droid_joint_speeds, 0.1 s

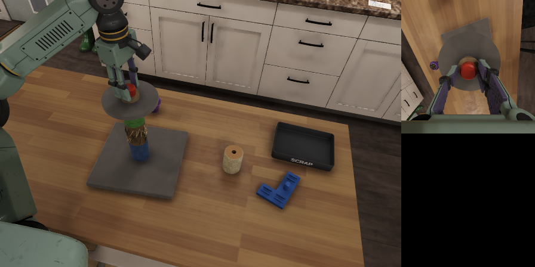R joints -43 122 60 84 57 115 50, 657 -79 307, 3 -5 -100, -95 31 -4, 42. Torso joints 618. Base. Camera 82 -333 806, 67 7 -74, 14 -99 4

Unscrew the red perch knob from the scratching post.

[0.01, -0.02, 0.00, 0.01, 0.01, 0.02, 2.21, 0.65, 0.007, 0.000, 0.000, 0.00]
